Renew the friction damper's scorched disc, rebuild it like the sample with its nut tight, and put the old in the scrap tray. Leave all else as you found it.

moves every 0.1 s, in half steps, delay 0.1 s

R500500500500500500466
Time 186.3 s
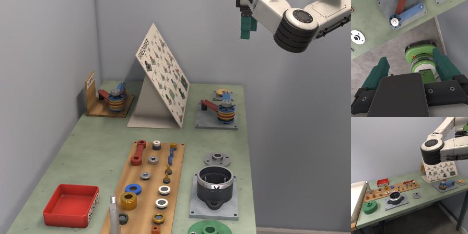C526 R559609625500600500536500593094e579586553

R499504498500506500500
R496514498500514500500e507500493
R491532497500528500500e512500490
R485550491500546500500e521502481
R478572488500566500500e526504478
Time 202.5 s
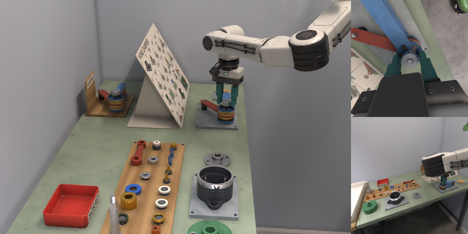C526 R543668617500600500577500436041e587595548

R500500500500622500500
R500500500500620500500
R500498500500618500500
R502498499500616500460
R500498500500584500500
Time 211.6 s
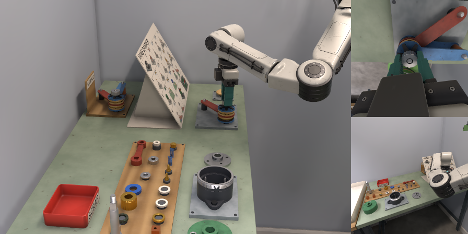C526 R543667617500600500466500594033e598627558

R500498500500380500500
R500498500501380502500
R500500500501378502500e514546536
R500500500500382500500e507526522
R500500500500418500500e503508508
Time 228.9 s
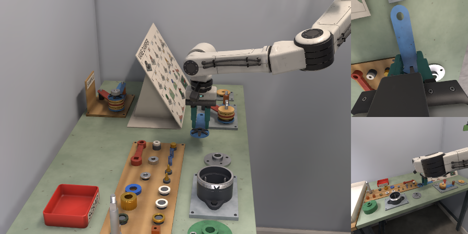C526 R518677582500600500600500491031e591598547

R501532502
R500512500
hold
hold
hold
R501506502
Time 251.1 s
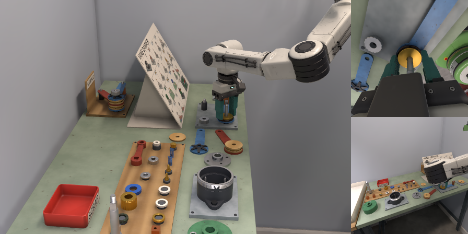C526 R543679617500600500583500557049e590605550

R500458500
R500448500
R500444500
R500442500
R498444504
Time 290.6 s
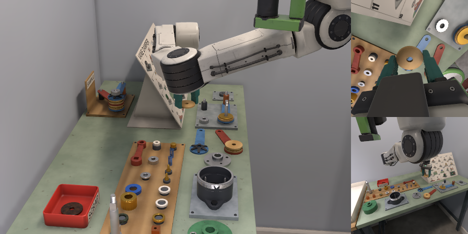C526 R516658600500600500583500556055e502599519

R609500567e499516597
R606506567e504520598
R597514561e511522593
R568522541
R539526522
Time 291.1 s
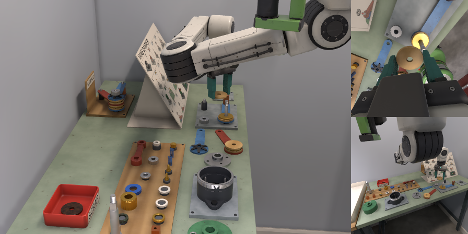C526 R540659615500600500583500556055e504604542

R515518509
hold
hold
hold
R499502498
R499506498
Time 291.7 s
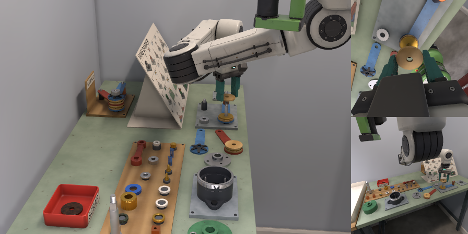C526 R543663617500600500583500556055e505606543

R500510500
R500510500
R500510500
R500510500
R500508500
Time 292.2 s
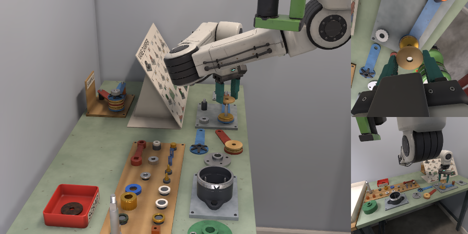C526 R543665617500600500583500556055e505607543

hold
hold
hold
R500504500
R500510500
R500522500
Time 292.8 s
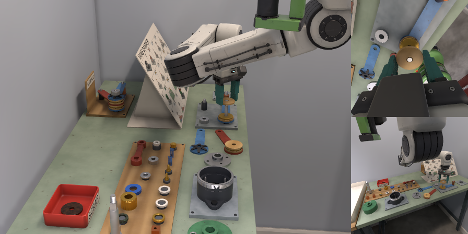C526 R543667617500600500583500556055e506608543

R500532500
R500540500
R500540500e506514498
R500534500
R502526499
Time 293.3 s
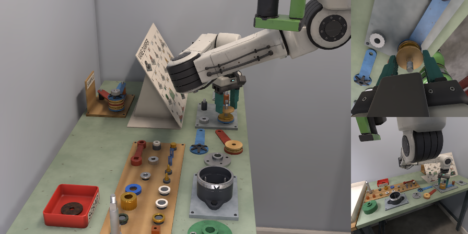C526 R543677617500600500583500556055e507612542

R502518499
R500510500
hold
R500500500500500500510
hold
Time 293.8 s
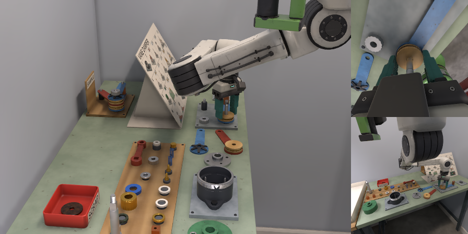C526 R543679617500600500583500556055e508613542

hold
hold
hold
hold
R500498500
R500488500
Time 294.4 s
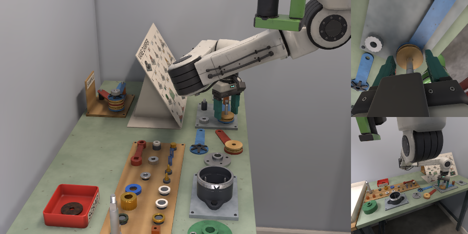C526 R543679617500600500583500556065e508613542

R500476500
R500456500
R500440500
R502432499e487464509
R499434496500502500479e485462503
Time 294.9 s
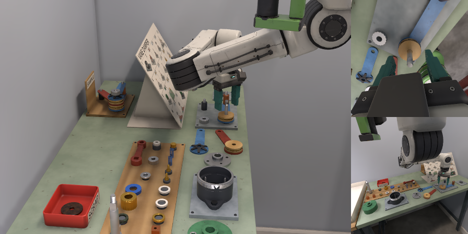C526 R543667617500600500583500556065e506608543

R501444468500508500500
R499456436500516500500
R497474408498524501500
R498492391498528501500e496486395
R497514387499528498500e505490384
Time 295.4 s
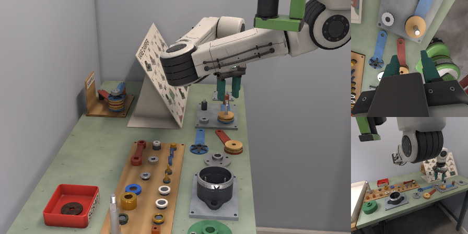C526 R542658596499600500592500540044e503602526

R498536396499526498500e515498387
R499564426499518498500
R500582457500510500500
R500572481498506501500
R499546496
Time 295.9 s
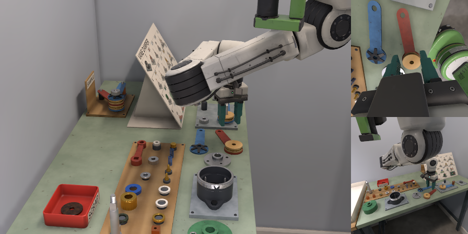C526 R542675582500600500596500528044e507607507

R500522500
hold
hold
hold
R498516501
R498534501
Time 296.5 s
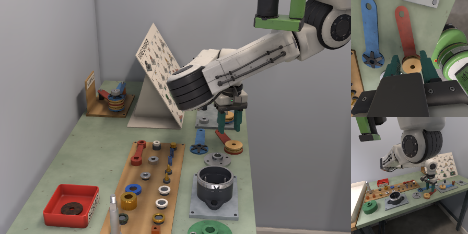C526 R542677582500600500596500528044e508609507

R500546500
R500548500
R500534500502498499500
R500516500
R500506500500500500500
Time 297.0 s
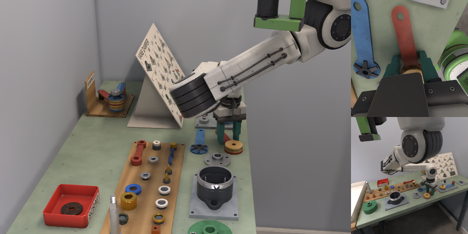C526 R541687582500600500596500529044e511613506

hold
hold
R500498500500500500460
R500498500500500500460
R500498500500500500460
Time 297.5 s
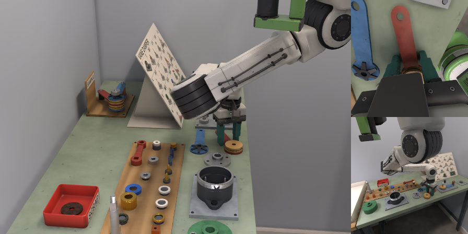C526 R541688582500600500596500528038e511614506

R500500500500500500460
R500500500500500500467
hold
R500498500
R500494500
R500484500e494488502
R500470500e489480502
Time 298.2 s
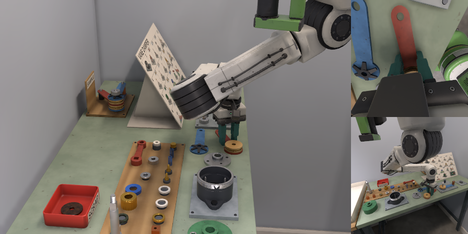C526 R541687582500600500596500529031e510613506

R500456500
R503434501
R501414502
R499406513500498500500
R496408531500494500500e476460537
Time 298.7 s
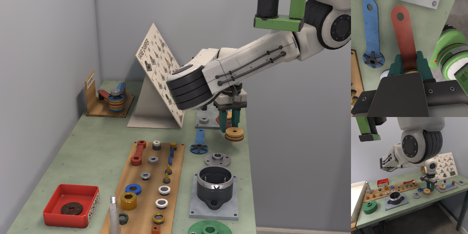C526 R541671582500600500596500529031e506605508

R494428559500488500500e476472566
R490454583500484500500e481486587
R487478597500480500500e488498599
R488492601500478500500e495502599
R489498603500478500500e502504597
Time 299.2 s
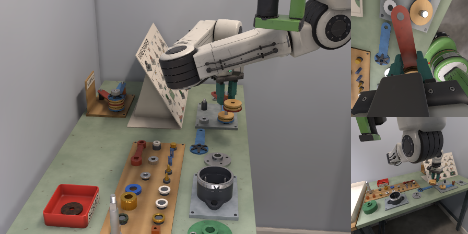C526 R539657604500600500590500543031e502601530

R488502601501480502500e505502592
R488510591501482502500e508504578
R489518574500486500500e512508562
R493520548502490499500e510510537
R497520521
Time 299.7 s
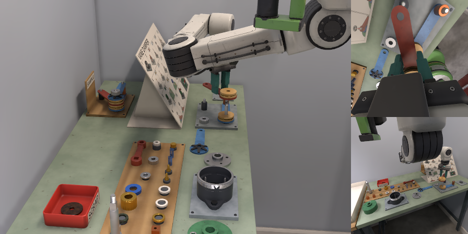C526 R536660625501600499583500556031e505603549

R499512506
hold
hold
hold
R500502500498500501500
R500506500
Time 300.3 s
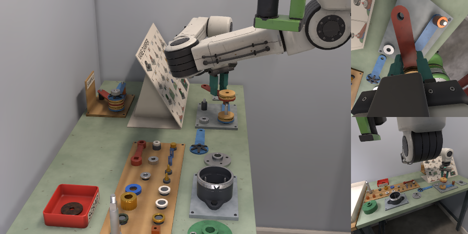C526 R536662626500600500582499557031e505604550

R500508500
R500508500
R500510500
R502510499
hold
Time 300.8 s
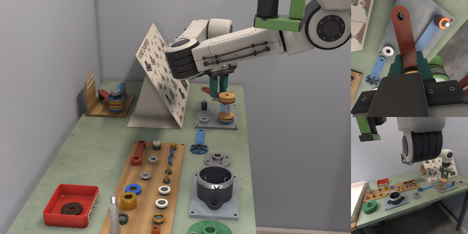C526 R536665627500600500582500557031e506605550

hold
hold
R499506498
R499512498
R500518500
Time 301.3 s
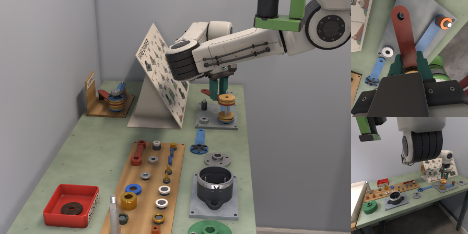C526 R536668626500600500582500557031e506606549

R500518500
R500520500
R500520500
R500522500
R500520500
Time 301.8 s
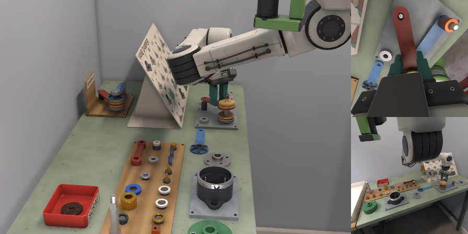C526 R536673626500600500582500557031e507609549

R500520500
R500518500e502504499
R500512500
R500506500
R500502500
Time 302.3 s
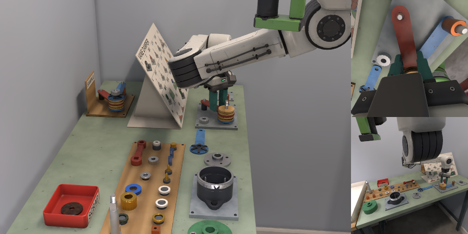C526 R536678626500600500582500557031e508611549

R500502500500500500510
R500500500500500500509
hold
hold
hold
hold
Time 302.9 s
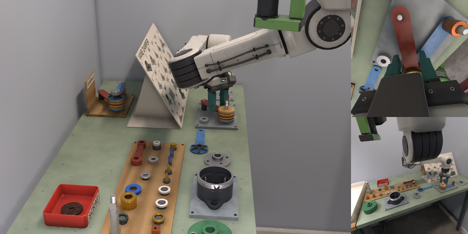C526 R536678626500600500582500557040e508611549

hold
R500490500
R500478500
R500460500
R500446500
R502438499e488466503
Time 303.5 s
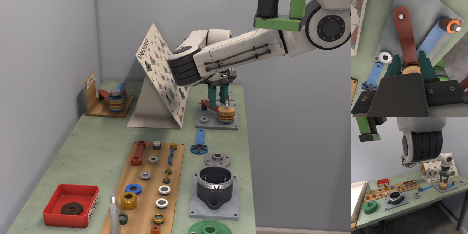C526 R536669626500600500582500557040e507608549

R499438496500502500504e486462500
R490444473500514500500
R477456443500526500500
R467474417500536500500
R462490398500546500500e487480389
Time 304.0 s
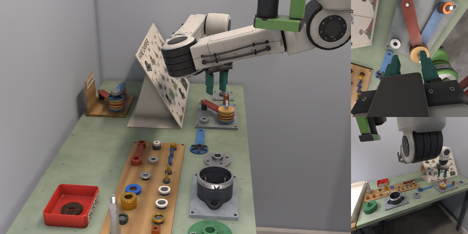C526 R531658613500600500592500538044e502600538

R458498389500550500500e495478379
R456502390500550500500e504476378
R459516393497548499500
R462534403497544499500
R474564431500532500500
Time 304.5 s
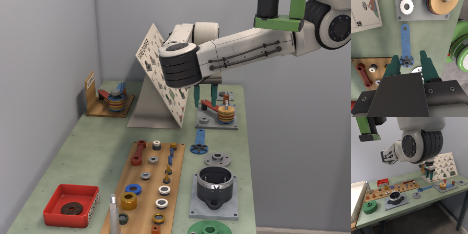C526 R520661588500600500600500499044e504596507

R486582461500518500500
R495572484
R497546495500502500500
R499522498
hold
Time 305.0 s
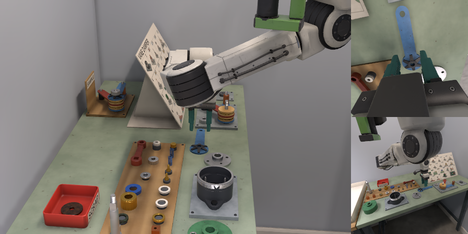C526 R518676582500600500600500491044e508604501

hold
hold
R499516503e497498507
R499534503e501510509
R500546500
R500548500
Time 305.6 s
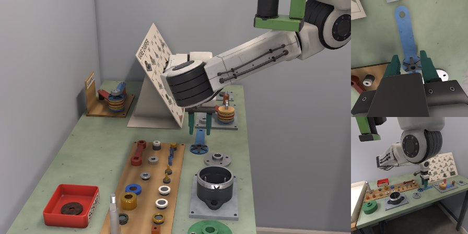C526 R518682583500600500600500491044e508606502

R500534500
R501516502
R500506500
R500502500
hold
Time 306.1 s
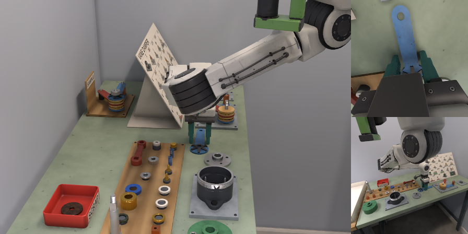C526 R518688583500600500600500491044e509609503

R500498500498500501460
R500498500498500501460
R500500500500500500460
hold
hold
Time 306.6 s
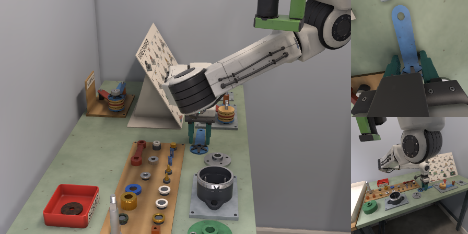C526 R518688583500600500600500491036e509609503

R503498501500500500464
hold
hold
R500498500
R500492500
R500484500
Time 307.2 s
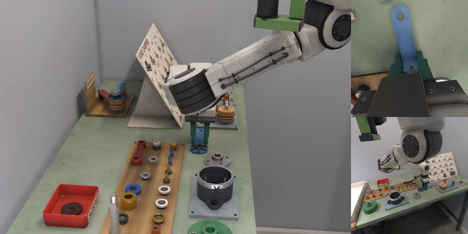C526 R518688583500600500600500491031e509608503

R500470500
R500458500
R500436500
R501418502
R505408511e481450508
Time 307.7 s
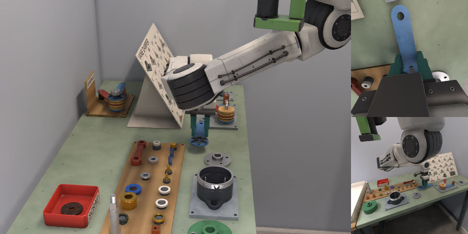C526 R518674583500600500600500491031e507602502

R514410524e478452524
R525428546e476468551
R538450566e477484578
R546474580e481498594
R547490586e487506604
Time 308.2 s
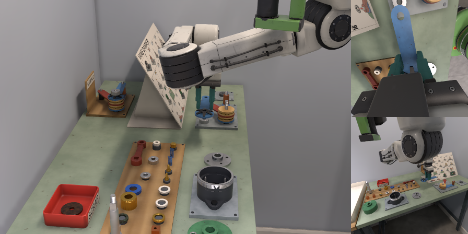C526 R526658596500600500600500491031e502595518

R548498588e493508603
R548498588e500510603
R547500586e507508601
R546502585e513506599
R542508575e516506586
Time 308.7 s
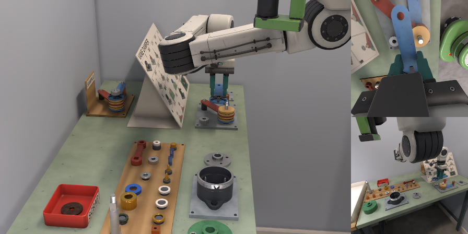C526 R539658619500600499600500491031e503597545

R535516561e517512566
R520520537e513510542
R509518518
R503510505
hold
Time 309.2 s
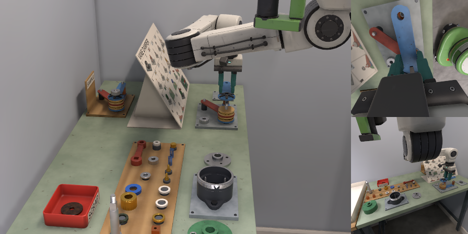C526 R544662628500600500600500491031e506600555

hold
R499502498
R499506498
R499508498
R500508500
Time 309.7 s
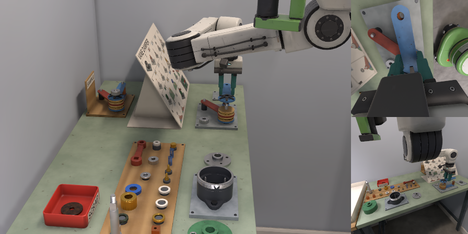C526 R544664628500600500600500491031e506600555

R502508499
R502508499
R502506499
hold
R500498500
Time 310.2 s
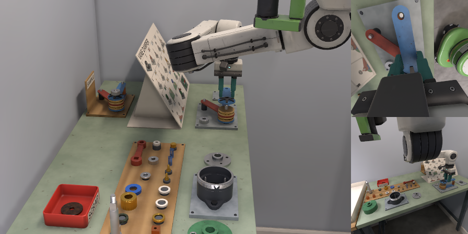C526 R544666628500600500600500491031e506602555

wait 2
R500504500
R500510500
R500516500
R500516500
R500518500
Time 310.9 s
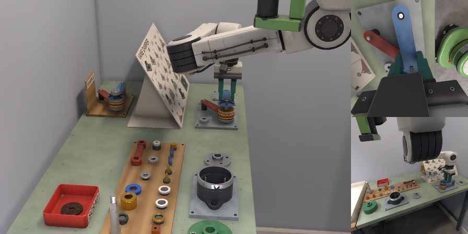C526 R544670628500600500600500491031e507603555

R500516500
R499514498
R499508498
hold
R500502500498500501510
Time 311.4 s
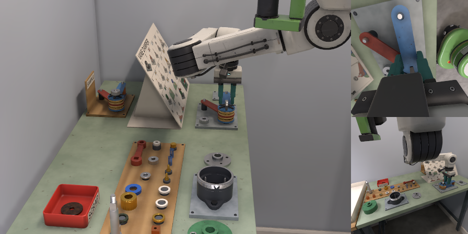C526 R544672628500600500600500491031e507605554

R500500500498500501509
hold
R500500500500500500500
hold
hold
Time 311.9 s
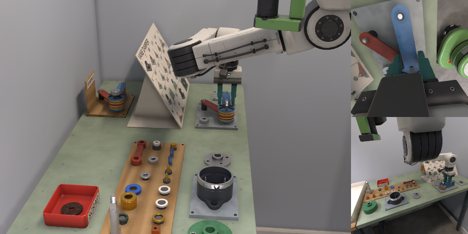C526 R544673628500600500600500491040e507605554

R500498500
R500486500
R500472500
R502454499
R499440498500496500505e489466502
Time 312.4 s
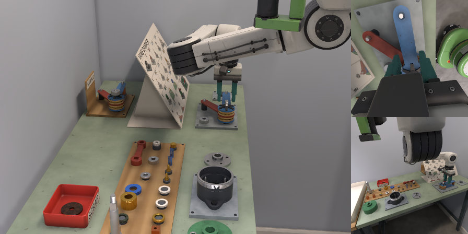C526 R544667628500600500600500491040e506603555

R491442494500476500500e489470495
R480456487500454500500e491484482
R471476481500430500500e493500471
R466490477500414500500e496512464
R462498475500406500500e498518461
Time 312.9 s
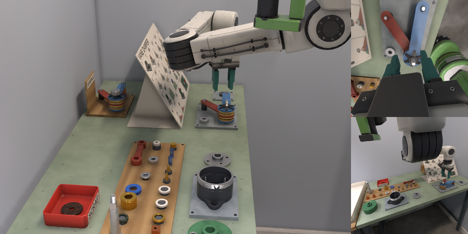C526 R538658625500600500592500538045e504600549

R460500476500406500500e498518461
R462500475500406500500
R462502475500406500500
R462514475500406500500
R463534476500412500500e510534465
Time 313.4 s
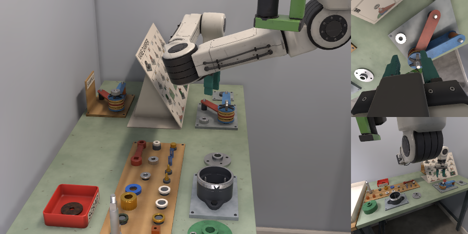C526 R528659618500600500530500595045e505607539

R475562483500436500500e514538474
R486582490500464500500e520546482
R495572496500484500500e516538492
R499546498
R500520500
